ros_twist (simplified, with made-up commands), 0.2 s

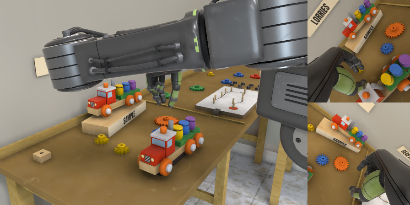R 465 -156 1052, -1 0 -100, 97 24 -1, 26, tips 15 18 124, 15 76 126, 6 43 74, -10 41 66, -21 39 60. L 408 66 979, -1 1 -100, -100 1 1, 23, tips 15 -28 124, 23 -66 125, 6 -66 125, -10 -40 65, -21 -39 59. Base. Camera -146 585 1244, 72 -61 -34, -65 -76 1

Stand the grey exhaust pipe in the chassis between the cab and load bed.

right_twist: {linear: {x: 0.000, y: 0.000, z: 0.000}, angular: {x: 0.00, y: 0.00, z: 0.00}}
right_gripper: {position: 0.026}
right_thumb: {thumb_x: 0.000, thumb_y: 0.000, thumb_z: 0.000}
right_index: {index_x: 0.000, index_y: 0.000, index_z: 0.000}
right_middle: {middle_x: 0.000, middle_y: 0.000, middle_z: 0.000}
right_ring: {ring_x: 0.000, ring_y: 0.000, ring_z: 0.000}
right_little: {little_x: 0.000, little_y: 0.000, little_z: 0.000}
left_twist: {linear: {x: 0.139, y: 0.000, z: 0.117}, angular: {x: 0.00, y: 0.00, z: 0.00}}
left_gripper: {position: 0.024}
left_thumb: {thumb_x: 0.000, thumb_y: 0.000, thumb_z: 0.000}
left_index: {index_x: 0.000, index_y: 0.000, index_z: 0.000}
left_middle: {middle_x: 0.000, middle_y: 0.000, middle_z: 0.000}
left_ring: {ring_x: 0.000, ring_y: 0.000, ring_z: 0.000}
left_little: {little_x: 0.000, little_y: 0.000, little_z: 0.000}
cmd_vel: {linear: {x: 0.000, y: 0.000}, angular: {z: 0.00}}
